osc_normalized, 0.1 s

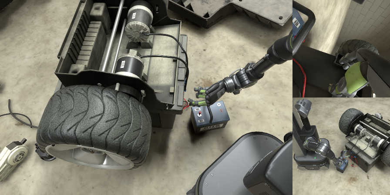R 454 -88 251, 83 45 -34, -43 89 13, 55, tips 16 14 114, 26 87 113, 7 83 115, -12 46 64, -26 44 58. Camera 172 295 1119, 42 -23 -88, -63 -77 -10

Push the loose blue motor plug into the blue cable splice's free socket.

[0.000, -0.007, 0.004, -0.017, -0.037, -0.049, 0.12, 0.000, 0.016, 0.000, 0.000, -0.022, 0.000, 0.000, -0.030, 0.000, 0.000, 0.000, 0.000, 0.000, 0.000, 0.000]
